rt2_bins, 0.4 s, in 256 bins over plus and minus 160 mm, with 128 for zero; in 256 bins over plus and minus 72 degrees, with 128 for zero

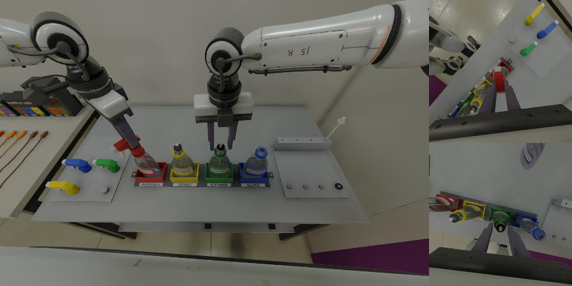R 431 2 949, 0 0 -100, 14 -99 0, 42. L 417 264 970, 1 0 -100, 58 82 0, 21. Base. Head 3 52. Camera 145 5 1324, 62 4 -79, 6 -100 0

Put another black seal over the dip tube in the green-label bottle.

0 128 127 140 128 128 128 171 128 128 128 128 128 49 255 128 128 128 128 128
